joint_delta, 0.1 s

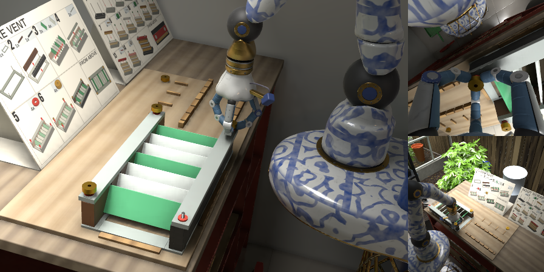R joints 2 6 5 141 -1 33 -28, 336 13 84, 0 0 -100, 85 52 0, 20, tips 0 -18 132, 15 8 132, -17 9 132. Torso joints 535. Camera 147 1092 707, 19 -84 -51, -96 -28 9

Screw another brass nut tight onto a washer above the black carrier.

R473500473498506501785485t500509495i488494492m512493492
